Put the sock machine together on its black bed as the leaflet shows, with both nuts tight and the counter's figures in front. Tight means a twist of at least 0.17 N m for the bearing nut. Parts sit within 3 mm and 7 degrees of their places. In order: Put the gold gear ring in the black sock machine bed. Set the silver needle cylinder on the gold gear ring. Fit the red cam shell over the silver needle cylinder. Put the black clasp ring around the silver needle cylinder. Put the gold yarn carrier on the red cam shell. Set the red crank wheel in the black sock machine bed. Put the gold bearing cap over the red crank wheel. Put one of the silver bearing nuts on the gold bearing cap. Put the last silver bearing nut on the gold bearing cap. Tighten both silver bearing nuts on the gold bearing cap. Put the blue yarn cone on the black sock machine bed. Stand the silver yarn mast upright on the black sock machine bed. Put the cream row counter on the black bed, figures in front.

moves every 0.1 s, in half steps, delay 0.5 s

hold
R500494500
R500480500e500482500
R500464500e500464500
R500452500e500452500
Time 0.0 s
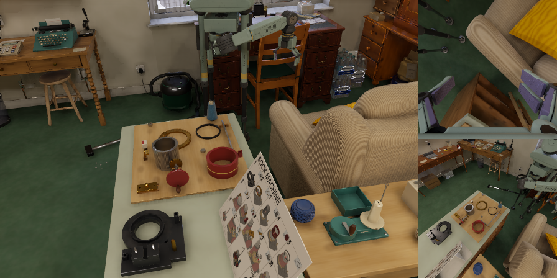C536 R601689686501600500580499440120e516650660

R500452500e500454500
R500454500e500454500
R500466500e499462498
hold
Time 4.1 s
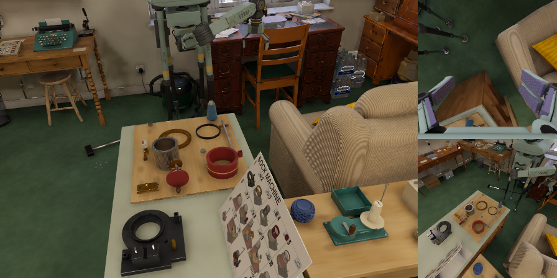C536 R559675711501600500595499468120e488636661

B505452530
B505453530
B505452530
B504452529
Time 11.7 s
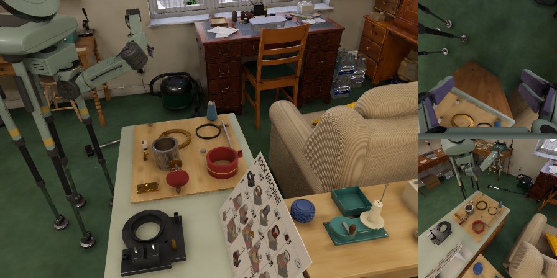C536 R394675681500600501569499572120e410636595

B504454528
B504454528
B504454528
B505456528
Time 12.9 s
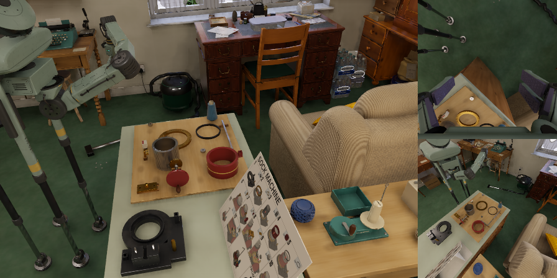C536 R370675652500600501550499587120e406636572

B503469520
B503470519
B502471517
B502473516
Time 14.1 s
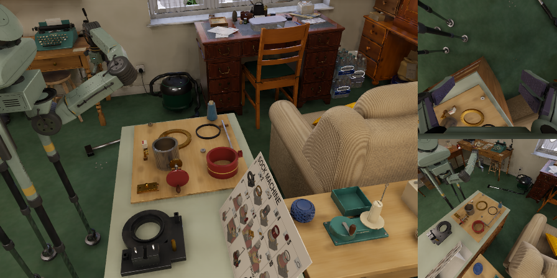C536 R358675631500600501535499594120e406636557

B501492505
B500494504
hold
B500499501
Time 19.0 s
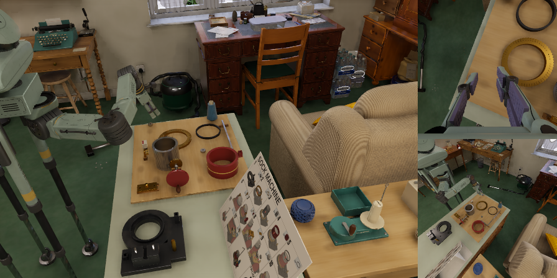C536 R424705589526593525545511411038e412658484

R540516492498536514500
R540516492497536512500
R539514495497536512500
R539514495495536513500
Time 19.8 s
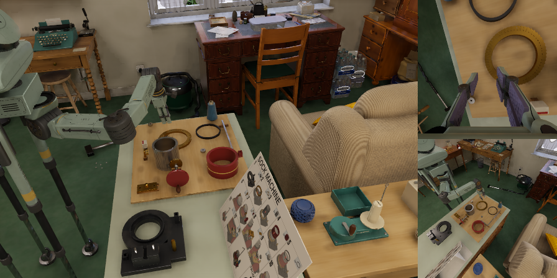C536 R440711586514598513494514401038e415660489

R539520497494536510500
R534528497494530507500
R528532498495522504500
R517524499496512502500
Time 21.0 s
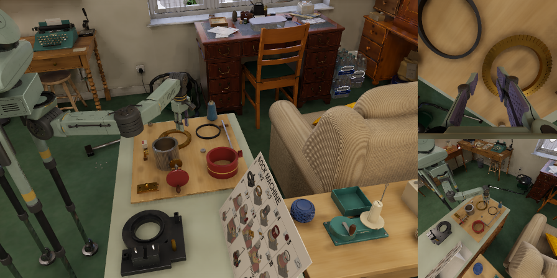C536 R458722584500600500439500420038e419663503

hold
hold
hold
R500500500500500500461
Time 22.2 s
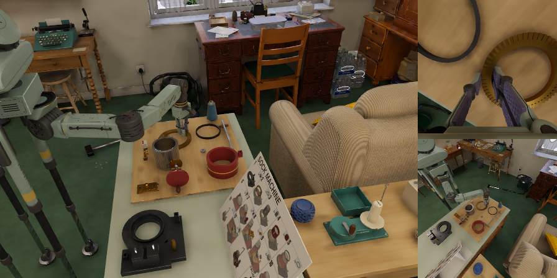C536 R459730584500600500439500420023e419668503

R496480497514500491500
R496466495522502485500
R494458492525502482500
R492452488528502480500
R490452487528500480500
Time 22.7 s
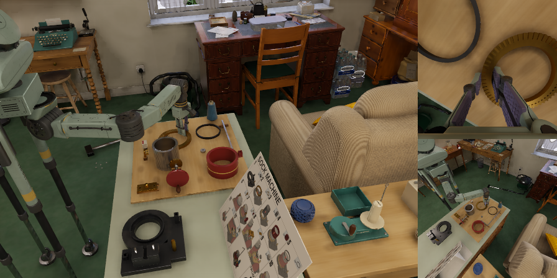C536 R459730584501600500440500420023e419668501

R486454485528500480500
R485454483528500480500
R483458479528500480500
R483460477528500480500
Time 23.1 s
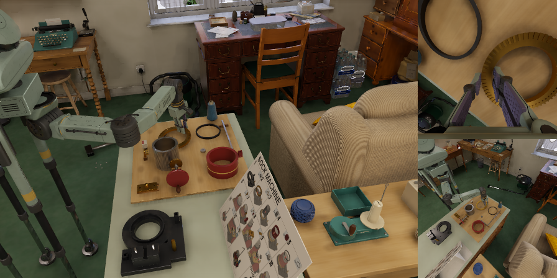C536 R458725583510599513440517422023e416668492

R481462474528500480500
R481464474528500480500
R478466473526500481500
R477468471526500481500
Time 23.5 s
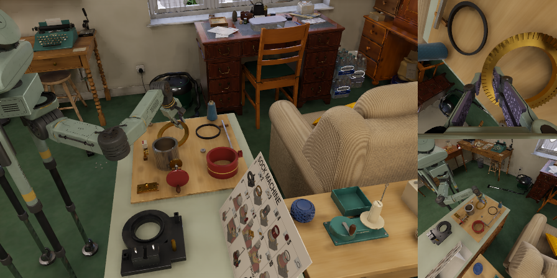C536 R455714580527589536446545429023e406671471

R476472467528500480500
R475474465528500480500
R473478466526500481500
R474478468525500482500
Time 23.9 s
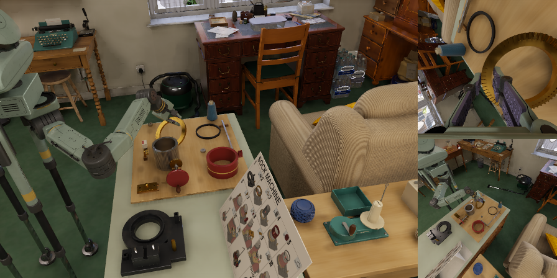C536 R452707575539576551454565439023e397677460

R483466479515500489500
R493446490
R497424495500502500500
R498408487e518436491
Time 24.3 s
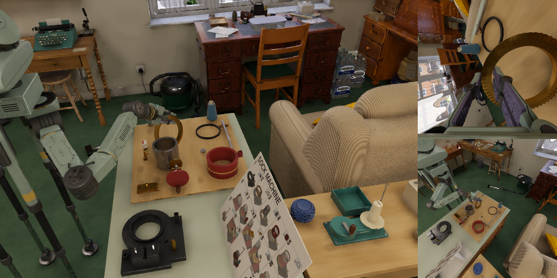C536 R447701568550557565466582455023e382691448

R497398475502504499500e504430485
R497396461500504500500
R497404446499506498500
R496414431501506497500
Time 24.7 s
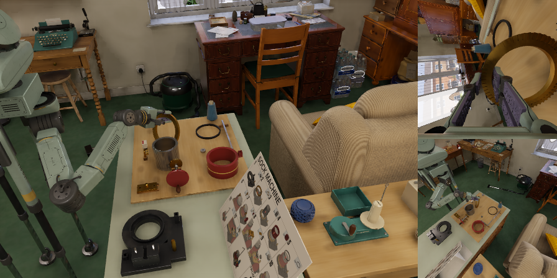C536 R443693564555544571473590465023e373695444

R493428415501506497500
R492444404
R491460398502504499500
R491472393502506499500
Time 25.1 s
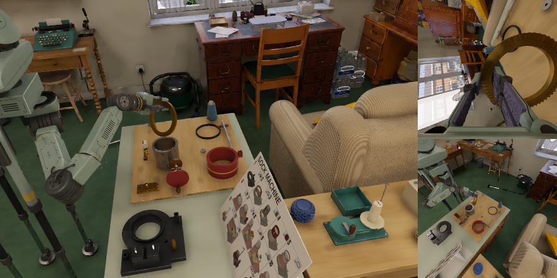C536 R442672558556545570471589466023e371681440

R492484389502506499500
R491492387500506500500
R491500387500506500500
R492506389500506500500
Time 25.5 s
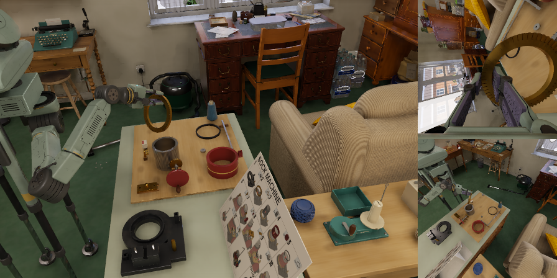C536 R441660543559544568471590466023e363680436

R492510389500506500500
R490510385500506500500
R490510390500506500500
R489510388
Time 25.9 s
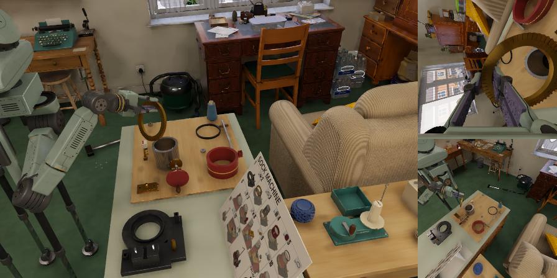C536 R438656517562544565470590468023e345688433

R490512390500504500500
R489512388500506500500
R490510390500506500500
R490510385500506500500
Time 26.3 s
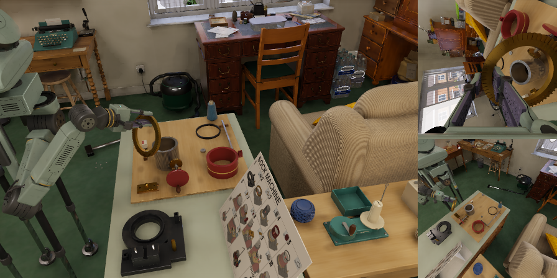C536 R436658497564544563469590469023e337694433

R491514392500506500500
R489522392501506502500
R490534394501506502500
R490546405500506500500
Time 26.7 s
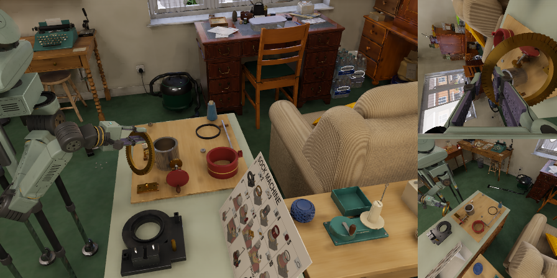C536 R434661474566543562468590470023e330698434

R492564418500506500500
R492578433500506500500
R496582455
R497576475499504503500
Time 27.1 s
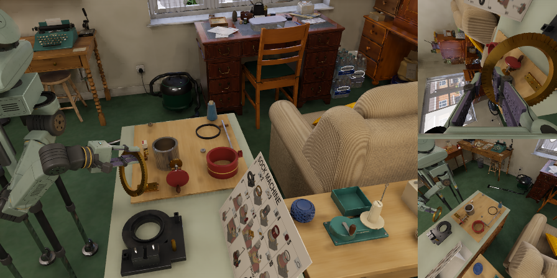C536 R432664451568543559467590472023e327699434

R498562490
R498548496
R500526500500500500500
hold
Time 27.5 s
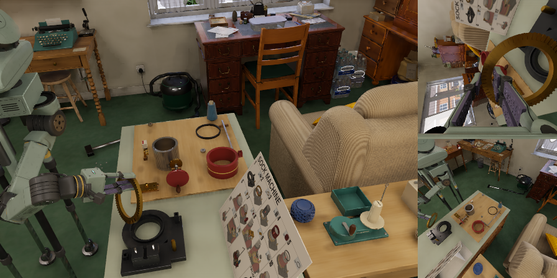C536 R430680432571543556467590473023e324707437

R497496499
hold
hold
hold
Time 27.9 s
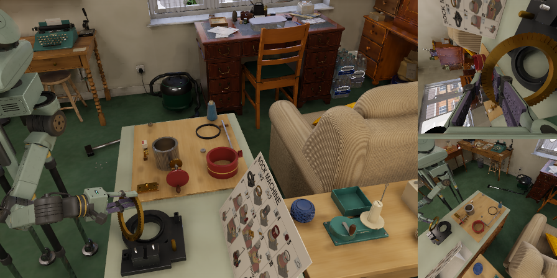C536 R430692430571543555466590473023e322713440

R504510500492500511500
R512522501483500519500
R517526507482500522500
R520524515483500521500
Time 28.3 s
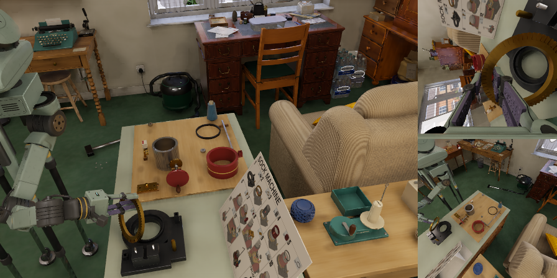C536 R430693430571543555466590473023e322713440

R525524519483500524500
R526522521481500525500
R526524523479500526500
R528526522479500526500
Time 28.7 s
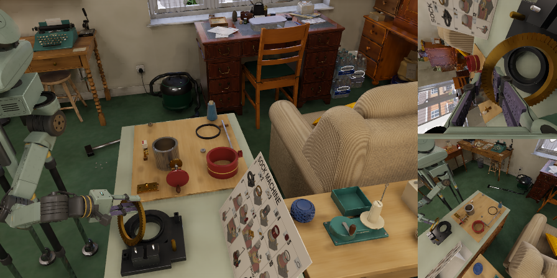C536 R432697430566555551456583466023e323708438

R527528520479500526500
R526530521481500525500e545470492
R526534521479500526500
R522536518481500525500
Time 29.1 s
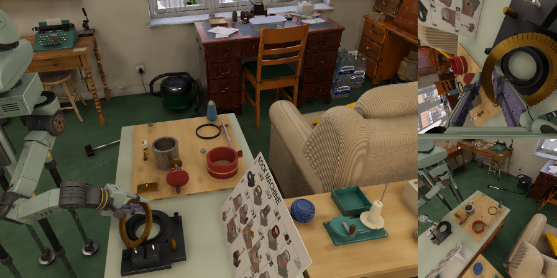C536 R437702434556570544445571457023e327703436

R520536515481500525500
R518536514481500525500
R515534513483502521500
R512530512484500518500
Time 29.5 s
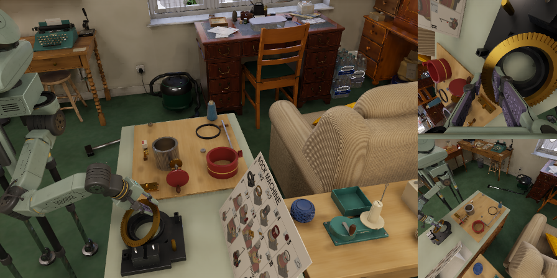C536 R443708439541586532432552447023e335694433

R511526508487500515500
R511522508489500514500
R508518507490500511500
R505514506491500509500
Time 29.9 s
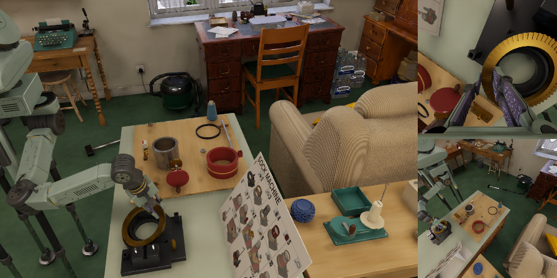C536 R447718442521596517424527441023e348686433

R504508503494500507500
R504506503496500506500
R503502501
hold
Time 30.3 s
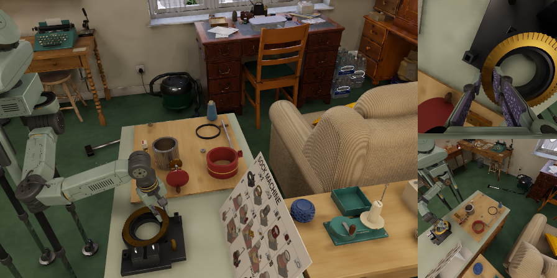C536 R449723444511599509422514439023e354684434

R501498502
hold
R500498500500500500500
hold
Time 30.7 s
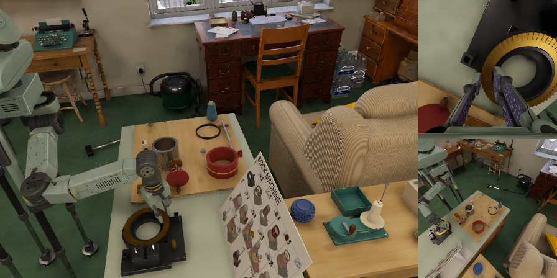C536 R450725444506600504421507439023e358682435

hold
hold
R500500500500500500515
R500500500500500500510
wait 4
R500474504499498498540
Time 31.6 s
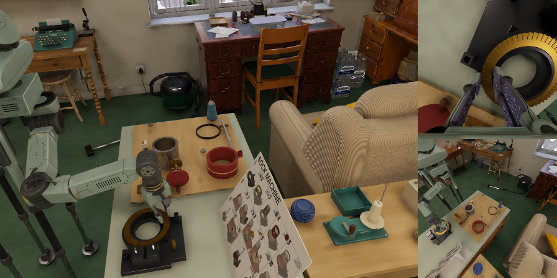C536 R450725444506600504421507439028e358682435

R502448513497494495540
R500430533493488486540
R498434556490482478540
R497442577486476476540
R496450588485476474540
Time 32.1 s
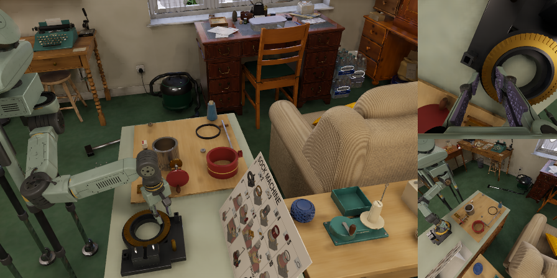C536 R450725444506600504421507439033e358681434

R496460595484476475540
R494466596484476475540
R495466597483476477538e512492503
R494466598483476479500e523486507
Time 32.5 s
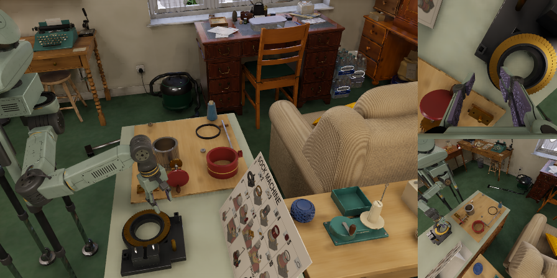C536 R450711453517598499429512431060e354677433

R494464605484476485500e540474510
R493466607488476493500e554470516
R494464609490474498500
R492466605492474502500
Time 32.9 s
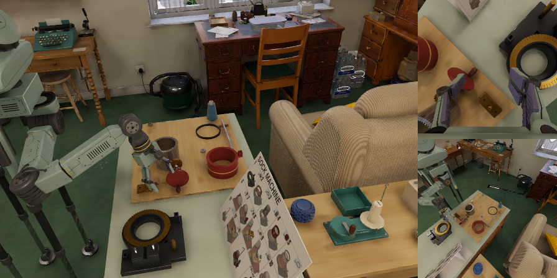C536 R449703473536593492445514418095e354675433

R492472608493474503500
R492478610495474503500
R494504596495476503500
R494532580495476503500
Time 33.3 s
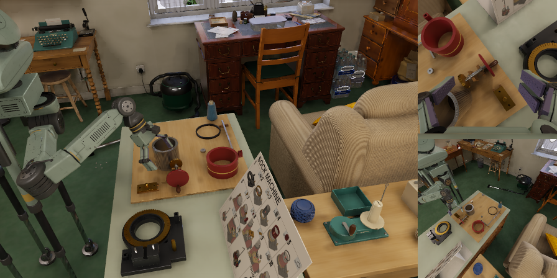C536 R447695495547588489461509408120e365668436

R497552550496482502500
R497556526498488501500
R499536507
hold
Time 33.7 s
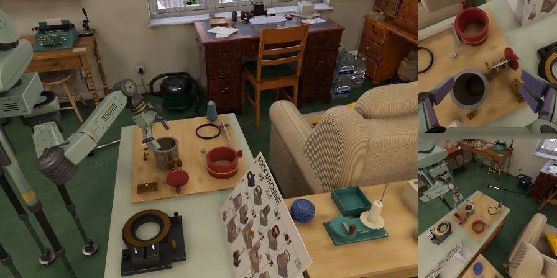C536 R446690517547588493479503402120e380661445

hold
R500500500
R500504500
R500520500
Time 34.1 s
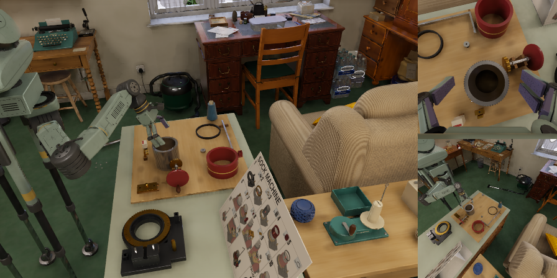C536 R445699527547588495490500401120e384663447

R500538500
R500548500
R500548500
R500542500
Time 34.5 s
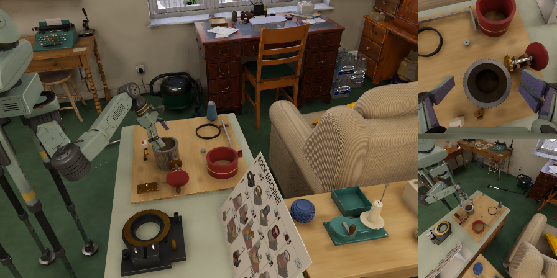C536 R445700527547588496490500400120e384665447

R500532500
R500518500
hold
hold
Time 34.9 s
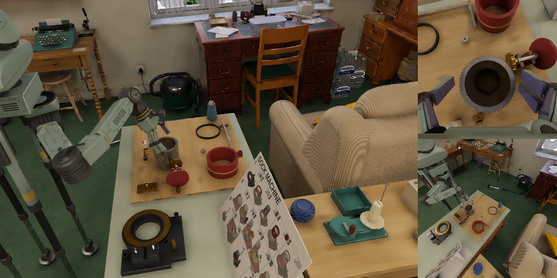C536 R445707527547588496490500400120e383668447

hold
R500500500500500500460
R500500500500500500460
R500500500500500500460
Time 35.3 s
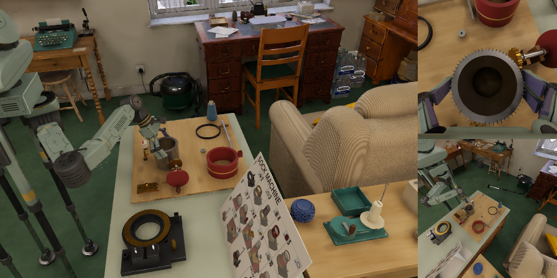C536 R445714527547588496490500400120e383671446

R500500500500500500460
R500500500500500500490
R500500500500500500490
R500500500500500500490
hold
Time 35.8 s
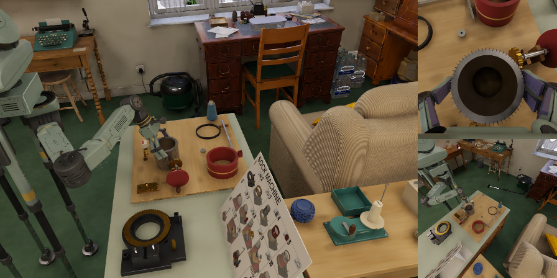C536 R445714527547588496490500400112e383671446

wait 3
R500476500
R499450498
R500418491502500499500
R497398484
R497388466502500499500
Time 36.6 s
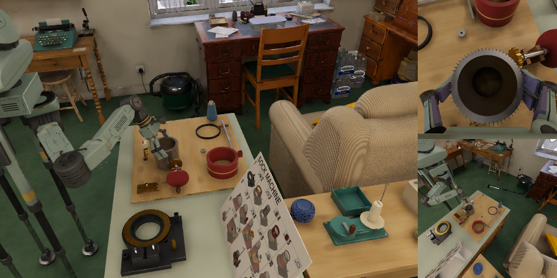C536 R445714527547588495490500400111e383671446

R495394452502500499500
R494408432504500498500e451486472
R494420417e443498468
R492436400e432506464
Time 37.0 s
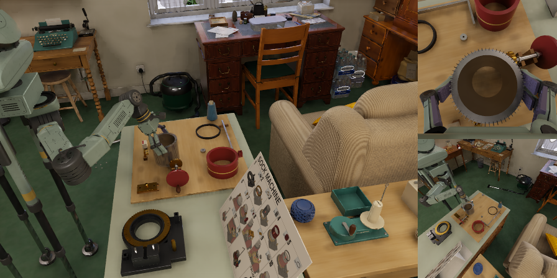C536 R445703526546589496490501400111e382665446

R491450393501502497500e426508464
R490466390
R490476390502500499500e414510468
R490484385502500499500e410498474
